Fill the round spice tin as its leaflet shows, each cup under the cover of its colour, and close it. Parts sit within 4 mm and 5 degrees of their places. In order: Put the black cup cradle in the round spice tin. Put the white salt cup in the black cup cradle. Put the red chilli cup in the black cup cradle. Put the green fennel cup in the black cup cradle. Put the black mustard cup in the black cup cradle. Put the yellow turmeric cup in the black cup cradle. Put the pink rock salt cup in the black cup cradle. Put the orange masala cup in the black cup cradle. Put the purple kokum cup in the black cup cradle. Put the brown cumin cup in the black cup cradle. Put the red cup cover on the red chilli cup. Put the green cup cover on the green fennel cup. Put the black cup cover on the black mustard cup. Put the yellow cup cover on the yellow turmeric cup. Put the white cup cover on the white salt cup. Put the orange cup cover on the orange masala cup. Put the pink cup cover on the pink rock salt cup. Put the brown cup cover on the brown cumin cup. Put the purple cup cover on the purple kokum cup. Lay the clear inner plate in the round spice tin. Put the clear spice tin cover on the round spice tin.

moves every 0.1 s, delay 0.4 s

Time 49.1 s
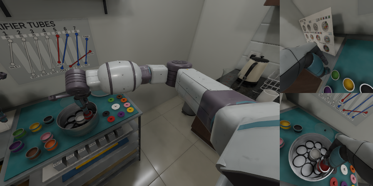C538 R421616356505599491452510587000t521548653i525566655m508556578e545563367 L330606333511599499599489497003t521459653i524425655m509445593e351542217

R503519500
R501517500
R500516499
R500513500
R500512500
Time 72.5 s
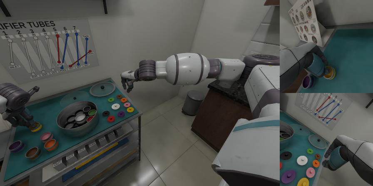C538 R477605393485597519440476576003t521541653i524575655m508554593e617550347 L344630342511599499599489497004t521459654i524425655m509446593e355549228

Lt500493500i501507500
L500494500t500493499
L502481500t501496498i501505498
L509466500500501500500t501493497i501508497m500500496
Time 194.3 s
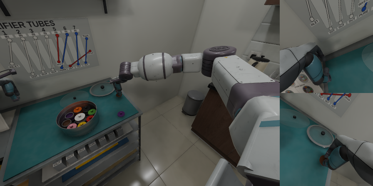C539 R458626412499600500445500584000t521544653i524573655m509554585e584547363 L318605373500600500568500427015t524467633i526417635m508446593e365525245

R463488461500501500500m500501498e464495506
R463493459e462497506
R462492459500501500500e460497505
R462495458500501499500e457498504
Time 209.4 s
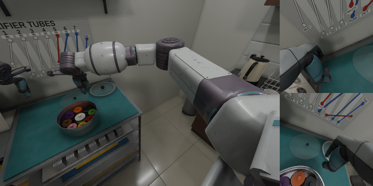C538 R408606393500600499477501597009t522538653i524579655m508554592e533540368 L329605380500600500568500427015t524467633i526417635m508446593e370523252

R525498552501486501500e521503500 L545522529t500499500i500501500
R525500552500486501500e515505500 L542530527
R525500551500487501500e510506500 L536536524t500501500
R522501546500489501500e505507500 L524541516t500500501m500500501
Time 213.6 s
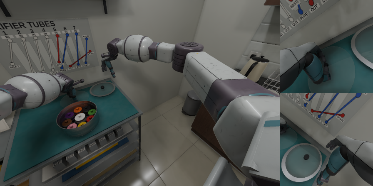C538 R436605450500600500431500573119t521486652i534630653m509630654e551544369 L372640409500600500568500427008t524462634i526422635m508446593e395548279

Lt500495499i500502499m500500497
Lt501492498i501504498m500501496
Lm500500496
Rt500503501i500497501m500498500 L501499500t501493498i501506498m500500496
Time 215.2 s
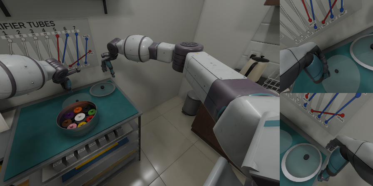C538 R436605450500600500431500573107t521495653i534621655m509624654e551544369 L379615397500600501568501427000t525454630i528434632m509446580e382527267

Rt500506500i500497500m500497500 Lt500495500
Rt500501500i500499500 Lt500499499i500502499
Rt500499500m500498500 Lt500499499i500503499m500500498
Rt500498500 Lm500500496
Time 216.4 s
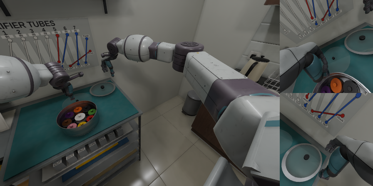C538 R436604450500600500431500573086t521505653i533611655m509612654e551544369 L389614383500600500568500427000t524452633i528435636m509446590e376520259

Rt500501500i500499500m500499500 L491525518t500501500i500499500
Rt500505500i500497500m500498500 L494529513t500503500i499496500
Rt500501500i500499500m500498500 L496530508t500501500i500499500e508519510
Rt500503500i500498500 L498526504t500504500i499496500
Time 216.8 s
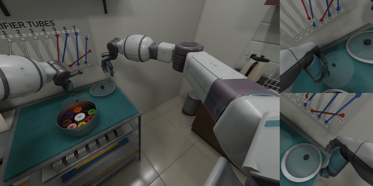C538 R436604450500600500431500573074t521511653i533605655m509606654e551544369 L383617394501600499568499427000t524453633i527430635m509446593e381527266

Rt500499500i501500500 L500519501t500506500i499494500
L499510499t500509500i499491500
Rt500499500 L500504499
hold
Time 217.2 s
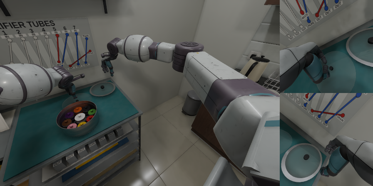C538 R436605450500600500431500573068t522515653i533602655m509603654e551544369 L381626400501600499568499427000t524456633i527428635m509446593e385536271

Ri499500500 L500501500t500502500
hold
hold
L500509500
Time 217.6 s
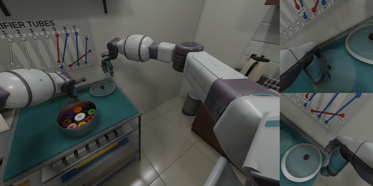C538 R436604450500600500431500573066t522515653i534601655m509602654e551544369 L380633400500600500568500427009t524463633i526420635m509446593e386539272

L500517500
L500519500
L500513501
L500506500
hold
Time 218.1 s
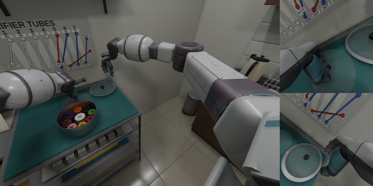C538 R436604450500600500431500573067t522514653i533601655m509602654e551544369 L380634400500600500568500427013t524466633i526418636m509446593e386540272

hold
L500502500t500499500i500501500
Lt500495500i500505500
hold
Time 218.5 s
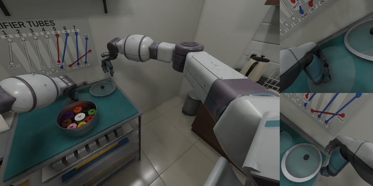C538 R436604450500600500431500573067t522514653i533601655m509602654e551544369 L380639400500600500568500427013t524466633i526418635m509446593e387544273

Li500504501
Lt500503500i500504501
Li500504501
Li500505500
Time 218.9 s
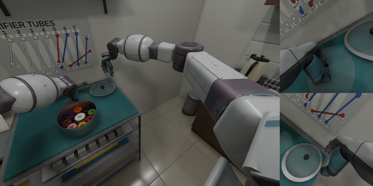C538 R436604450500600500431500573067t522514653i533601655m509602654e551544369 L380639400500600500568500427011t524464633i526420635m509446593e387544273

Li500505500
Lt500498499i500501499
Lt501495499i501502499m500500497
Lt501493498i501504498m500501496
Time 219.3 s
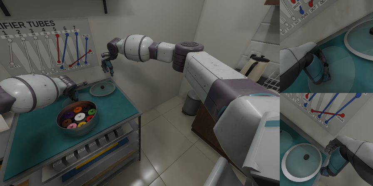C538 R436604450500600500431500573067t522514653i533601655m509602654e551544369 L380639400500600500568500427008t524464633i527426635m509446593e387544273

Li501505498
Lt501494498i501507498m500500496
Lm500500496
Lm500500496
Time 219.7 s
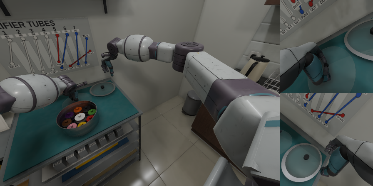C538 R436604450500600500431500573067t522514653i533601655m509602654e551544369 L380640400500600500568500427006t524463633i527428634m509446592e387544273

Lt501494498m500500496
Lm500500496
Rt500502500i500498500m500498500
Ri500499500m500499500 L500496501m500499497e502495503
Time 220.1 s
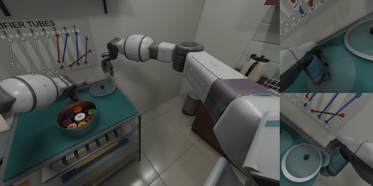C538 R436604450500600500431500573067t522514653i533601655m509602654e551544369 L380640400500600500568500427004t524461633i527428635m509446587e387544273

Rt500506500i500497500m500498500 L499490502
Rt500502500m500498500 L498482504
Rt500504500i500495500m500495500 L497477505m500499498
Rt500504500i500495500m500495500 L497470505
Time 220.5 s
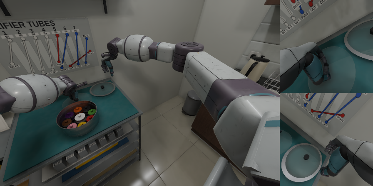C538 R436604450500600500431500573066t522515653i533601655m509601654e551544369 L380640400500600500568500427004t524461633i527428635m509446582e387544273

Ri500495500m500495500 L497466504e500480499
Rt500504500i500495500m500495500 L499462502
Rt500503500i500495500m500495500 L501459499
Rt500503500i500495500m500495500 L506462491
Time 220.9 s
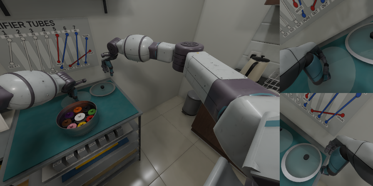C538 R436604450500600500431500573059t522519653i533598655m509598654e551544369 L380634401500600500568500427004t524462633i527429635m509445580e387540273

Rt499504500 L510468482e488472485
Rt499500500i501500500m501500500 L516480472e484473479
Rt500504500i500498500m500498500 L520491466e483478478
Rt500501500i501500500m500499500 L522499463e483484478
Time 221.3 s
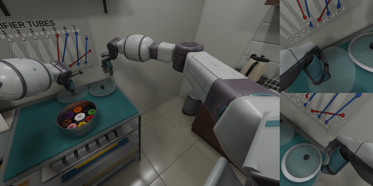C539 R436604450500600500431500573048t522523653i533591655m509592654e551544369 L379619402500600500568500427005t524462633i527429635m509444579e386532271

Rt500502500i500499500m500499500 L522501463e485485479
Ri500501500 L522503463e487487481
L523503463e488488481
L523503463e489489482
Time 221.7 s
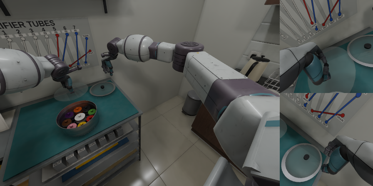C538 R436604450500600500431500573043t521525653i534589655m509589654e551544369 L384610394500600501568501427005t524462633i527429635m509444579e380521264

L523503463e490491482
L523505463e492491485
L522505464
L519505469
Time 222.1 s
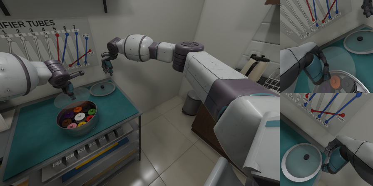C538 R436604449500600500431500573040t521527653i534588655m509588654e551544369 L394610377500600501568501427005t524462633i527429635m509444579e374515255

L515509474
L510510484
L505509491e500501500
L502506497
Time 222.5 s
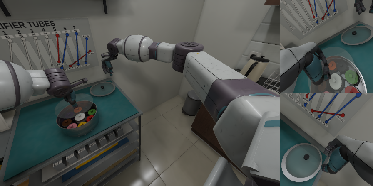C538 R436605450500600500431500573040t521527653i534589655m509588654e551544369 L403612362500600501568501427005t524462633i527429635m509444579e370512248

L501503499
hold
hold
hold
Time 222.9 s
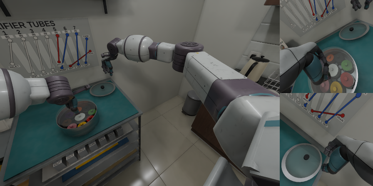C538 R436604450500600500431500573040t521527653i534589655m509588654e551544369 L408615355500600501568500427005t524462633i527429635m509444578e368513246

hold
hold
L500503501
L499506501501500500500
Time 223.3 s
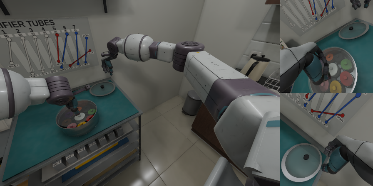C538 R436603449500600500431500573040t521527653i534589655m509588654e552543369 L408615354500600500568500427005t524462633i527429635m509444578e369512246

L499508500
L499507500
L500506500
L500505500
L500503500
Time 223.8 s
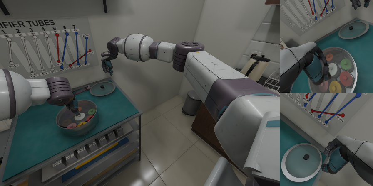C538 R436603449500600500431500573040t521527653i534589655m509588654e552543369 L408616354500600500568500427005t524462633i527429635m509444578e368513246

L500502500
hold
hold
hold
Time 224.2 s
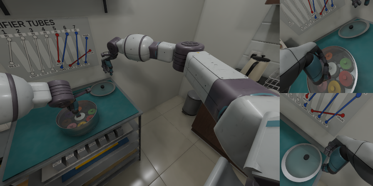C538 R436604449500600500431500573040t521527653i534589655m509588654e552543369 L408619354500600501568500427005t524462633i527429635m509444578e368515246

L500501499
L500504499
L500508500e501504503
L500510500e501505503
L501507500e500502501
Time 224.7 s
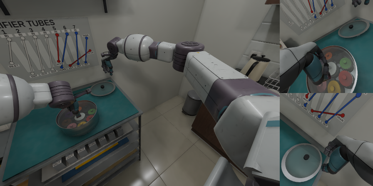C538 R436604449500600500431500573040t521527653i534589655m509588654e552543369 L408620354500600501568500427005t524462633i527429635m509444578e368516247

Le501499501
hold
hold
R491499494 Lt500496498i501505497
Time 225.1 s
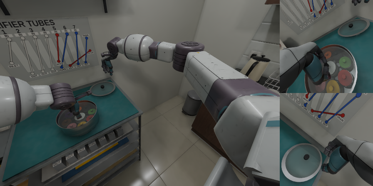C538 R436604449500600500431500573040t521527653i534589655m509588654e551544369 L407623354500600501568500427005t524462633i527429635m509444579e368518247

R481501487 Lt500499499i500502499
R470505481 Lt500501500i500499500
R468512480 L499500500
R471521481e479506500 Lt500501500i500499500
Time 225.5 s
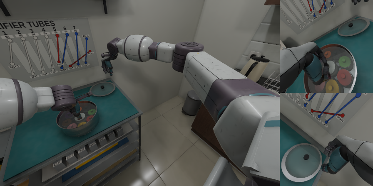C538 R436604450500600500431500573040t521527653i534589655m509588654e551544369 L407624354500600501568500427005t524462633i527429635m509444578e368518248

R478529486e484508499 Lt500501500i500499500
R487533491 Lt500503500i499497500
R494532495 Lt501506501i499491500m500501504
R498524499 L500499500t500504500i498489500m500500507
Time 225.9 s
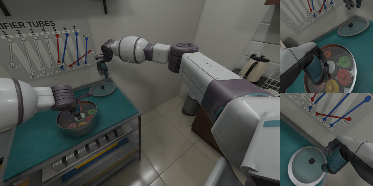C538 R428606444500600500431500573040t521527653i534589655m509588654e545545369 L408624354500600501568500427006t524463633i527428635m509444578e368518248

R499515500 L500496500t500501500i499490500m500499508
R500507500 L499485499t500498500i499496500m500500508
R500503499 L497475498500502500500t500497500i500501500m500501506
L487468491500505500500i500503500m500501505e492479477
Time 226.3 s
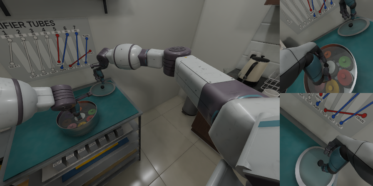C538 R419619439500600500431500573040t521527653i534589655m509588654e540549369 L407624354500600501568500427011t524466633i527424635m509445579e368518248

L477468483500508500500t500498500i500503500e486478464
R500500500 L466473476500509499500m500500502e480483452
L460480472499510499500e479489448
L456487470499510500500e480494447
